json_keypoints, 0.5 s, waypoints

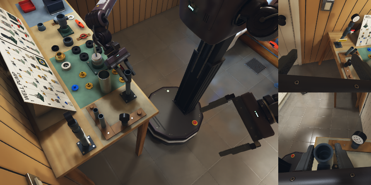R 446 -27 196, -19 79 -59, 98 22 -2, 41. L 447 399 452, 77 -30 -56, -26 -95 15, 110. Base. Camera 733 433 939, -32 -41 -85, -84 55 5
{"right": {"points": [468.6, -121.7, 266.7, 416.7, -33.9, 196.6, 475.8, -20.6, 195.6]}, "left": {"points": [354.3, 434.1, 519.5, 429.9, 336.5, 461.3, 463.6, 460.6, 442.1]}, "base": [0.0, 0.0, 0.000]}

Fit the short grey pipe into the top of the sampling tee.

{"right": {"points": [468.1, -121.5, 266.1, 413.3, -34.4, 196.0, 478.1, -19.8, 194.9]}, "left": {"points": [354.3, 434.1, 519.3, 429.9, 336.5, 461.1, 463.6, 460.7, 442.1]}}
